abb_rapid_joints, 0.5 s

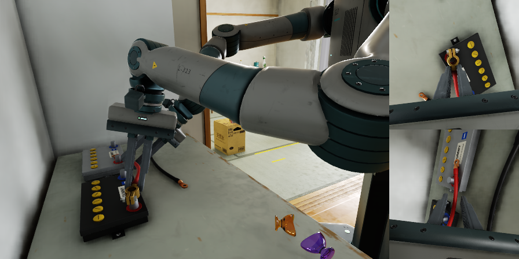R joints 85 -12 -123 68 -146 46 -2, 759 232 45, 72 30 -63, -49 -42 -76, 34. L joints 50 48 -45 96 54 -95 -42, 670 401 71, 23 8 -97, 94 25 24, 15. Torso joints 699. Camera 461 814 322, 16 -94 -29, -99 -16 -5
T_ROB_R: MoveAbsJ [85.3,-11.7,-123.1,68.2,-146.5,45.7,-2.5], vmax, fine, tool0;
T_ROB_R: g_MoveTo 33.6;
T_ROB_L: MoveAbsJ [50.2,48.0,-45.5,96.1,53.8,-95.5,-42.3], vmax, fine, tool0;
T_ROB_L: g_MoveTo 14.9;
Set_torso [698.7];

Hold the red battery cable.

T_ROB_R: MoveAbsJ [85.2,-11.5,-122.8,68.0,-146.4,45.3,-2.6], vmax, fine, tool0;
T_ROB_R: g_MoveTo 0.0;
T_ROB_L: MoveAbsJ [50.2,48.0,-45.4,96.1,53.9,-95.4,-42.3], vmax, fine, tool0;
T_ROB_L: g_MoveTo 0.1;
